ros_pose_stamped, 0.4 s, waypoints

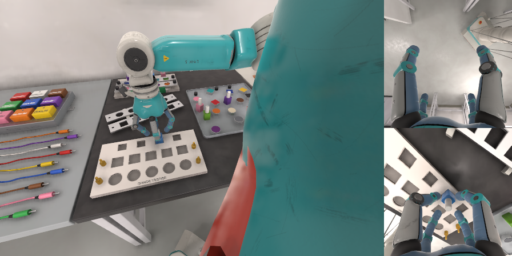R 362 -285 58, -3 1 -100, -71 -70 2, 42, tips 0 -28 123, 27 0 123, 0 28 123, -27 0 124. L 349 442 527, 0 0 -100, 0 -100 0, 126, tips 0 73 123, 73 0 123, 0 -73 123, -73 0 123. Base. Head -60 45. Camera 117 -71 376, 35 -61 -71, -87 -50 0
right_pose: {position: {x: 0.3619, y: -0.2851, z: 0.0580}, orientation: {x: 0.923, y: -0.385, z: -0.015, w: 0.002}}
right_gripper: {position: 0.0422}
right_thumb: {thumb_x: 0.0000, thumb_y: -0.0276, thumb_z: 0.1230}
right_index: {index_x: 0.0275, index_y: 0.0000, index_z: 0.1233}
right_middle: {middle_x: 0.0000, middle_y: 0.0279, middle_z: 0.1230}
right_ring: {ring_x: -0.0274, ring_y: 0.0000, ring_z: 0.1237}
left_pose: {position: {x: 0.3494, y: 0.4419, z: 0.5266}, orientation: {x: 1.000, y: 0.000, z: -0.001, w: 0.000}}
left_gripper: {position: 0.1261}
left_thumb: {thumb_x: 0.0000, thumb_y: 0.0727, thumb_z: 0.1231}
left_index: {index_x: 0.0728, index_y: 0.0000, index_z: 0.1231}
left_middle: {middle_x: 0.0000, middle_y: -0.0728, middle_z: 0.1231}
left_ring: {ring_x: -0.0728, ring_y: 0.0000, ring_z: 0.1231}
base: {forward: 0.0000, left: 0.0000, turn_left: 0.000}
head: {pan: -1.047, tilt: 0.784}

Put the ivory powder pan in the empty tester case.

right_pose: {position: {x: 0.3482, y: -0.3093, z: 0.0895}, orientation: {x: 0.913, y: -0.407, z: -0.014, w: 0.002}}
right_gripper: {position: 0.0420}
right_thumb: {thumb_x: 0.0000, thumb_y: -0.0275, thumb_z: 0.1229}
right_index: {index_x: 0.0276, index_y: 0.0000, index_z: 0.1232}
right_middle: {middle_x: 0.0000, middle_y: 0.0282, middle_z: 0.1228}
right_ring: {ring_x: -0.0275, ring_y: 0.0000, ring_z: 0.1236}
